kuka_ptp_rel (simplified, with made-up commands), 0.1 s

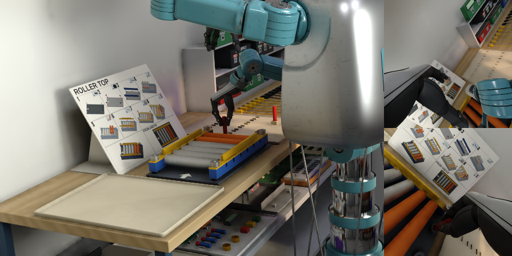R joints 42 1 -58 94 9 -84 43, 461 66 84, -3 1 -100, 94 33 -2, 6, tips 16 34 125, 21 54 126, 4 55 125. L joints 111 33 -86 128 72 -95 94, 412 89 336, 0 0 -100, -100 0 0, 96, tips 15 12 123, 21 -106 124, 4 -106 125. Torso joints 359. Base. Camera -1041 1469 623, 74 -62 -26, -66 -75 -8

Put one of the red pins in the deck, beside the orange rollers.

R: PTP_REL {A1 -0.09, A2 0.01, A3 -0.04, A4 -0.23, A5 -0.06, A6 0.29, A7 -0.01}
R: GRIP(0.0)
